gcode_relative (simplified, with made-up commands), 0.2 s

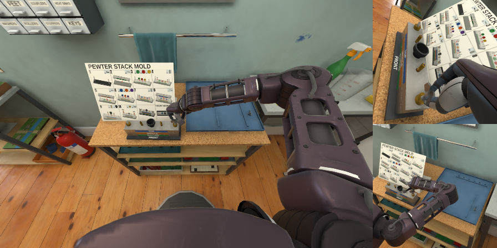R 468 40 121, 0 0 -100, 61 79 0, 4, tips 13 28 104, 13 51 106, 6 38 53, -8 36 47, -18 35 43. Base. Camera 123 -4 582, 57 -2 -82, -3 -100 0

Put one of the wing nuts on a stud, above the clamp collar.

G91 G1 X1.4 Y0.0 Z-2.4 A-0.2 B0.0 C0.2 S0.0
